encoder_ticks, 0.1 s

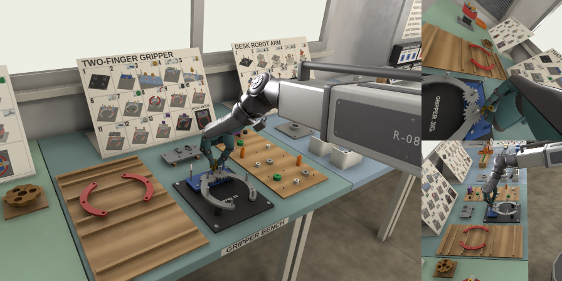R joints 8 78 123 37 -64 -75, 689 19 62, 1 1 -100, 58 81 2, 5, tips 15 37 122, 23 55 121, 6 58 123, -8 29 65, -17 31 58. Torso joints 637. Base. Camera 83 401 510, 75 -45 -48, -49 -87 5
2141,2940,123,2473,1319,1197,5,15,37,122,23,55,121,6,58,123,-8,29,65,-17,31,58,637,0,0,2048

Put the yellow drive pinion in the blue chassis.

2138,2935,119,2468,1342,1221,0,15,45,119,23,52,120,6,52,120,-8,29,63,-16,31,58,637,0,0,2048
